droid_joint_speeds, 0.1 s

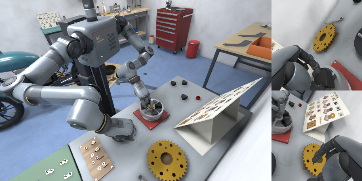R joints -8 78 10 110 96 -62 -28, 500 -420 190, 0 0 -100, 77 64 1, 20, tips 17 21 124, 26 72 125, 6 44 75, -13 40 66. L joints 49 12 -75 104 7 -84 54, 466 -165 124, 22 14 -96, -81 58 -10, 13, tips 16 -26 124, 25 -66 125, 6 -44 66, -13 -42 58. Torso joints 733. Base. Camera 689 -622 668, -39 65 -66, 88 47 -6

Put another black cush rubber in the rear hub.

[0.01, 0.00, -0.01, -0.01, 0.00, 0.00, 0.00, 0.79, 0.000, 0.000, 0.000, 0.000, 0.000, 0.000, 0.000, 0.000, 0.000, 0.000, 0.000, 0.000, -0.01, -0.08, -0.01, -0.13, 0.02, -0.09, 0.05, 1.00, 0.000, 0.000, 0.000, 0.000, 0.000, 0.000, 0.000, 0.000, 0.000, 0.000, 0.000, 0.000, 0.000, 0.000, 0.000, 0.00]
